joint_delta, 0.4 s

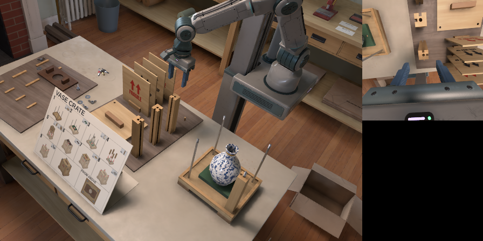R joints 96 33 -35 93 21 60 -45, -214 -460 314, -1 0 -100, -100 3 1, 60. Torso joints 607. Base. Camera 381 -1308 1095, -39 61 -70, 76 63 13

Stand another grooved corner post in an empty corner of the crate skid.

R514533519531524439479500 B500500500
